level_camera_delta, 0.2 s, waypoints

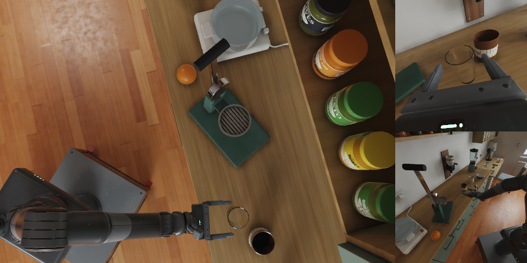R 113 1286 -169, 96 26 5, 5 0 -100, 94. Camera 1383, 1 100 10, 100 -1 0

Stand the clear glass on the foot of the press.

R536514502500499501500
